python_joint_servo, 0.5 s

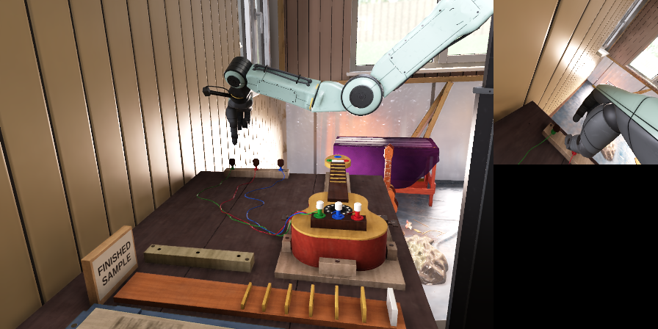R joints 48 41 67 -39 -91 69, 454 -607 146, 1 -10 -99, -54 -84 8, 17, tips 19 31 148, 20 81 150, 8 52 90, -13 49 80. Torso joints 709. Base. Camera 1000 447 397, -47 -84 -28, -87 50 -5
arm.servo_j([0.840, 0.710, 1.175, -0.674, -1.583, 1.203])
arm.gripper.move(0.017)
arm.move_thumb(0.019, 0.031, 0.148)
arm.move_index(0.020, 0.081, 0.150)
arm.move_middle(0.008, 0.052, 0.090)
arm.move_ring(-0.013, 0.049, 0.080)
torso.move(0.709)
base.move(0.000, 0.000, 0.000)

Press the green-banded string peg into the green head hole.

arm.servo_j([0.867, 0.821, 0.808, -0.701, -1.424, 1.419])
arm.gripper.move(0.016)
arm.move_middle(0.008, 0.052, 0.089)
arm.move_ring(-0.013, 0.049, 0.079)
